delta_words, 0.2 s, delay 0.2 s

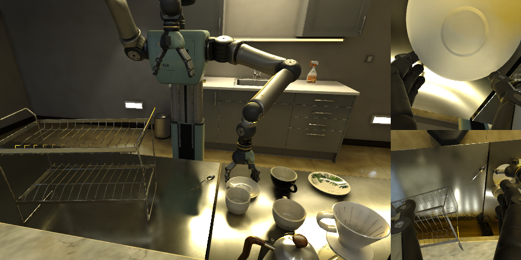R -88 136 873, 0 100 0, 98 0 -19, 126, tips 0 -75 145, 23 74 147, 0 74 147, -23 74 147. L 198 576 774, 0 100 0, -100 0 -10, 102, tips 0 60 146, 23 -60 147, 0 -59 147, -23 -59 147. Camera 1477, 0 41 91, 100 0 0

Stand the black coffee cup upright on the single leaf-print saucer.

R right 0 tipaway 0 L right 4 up 52 away 5 ccw 1 open 18t500509500i500491500m500490500r500490500
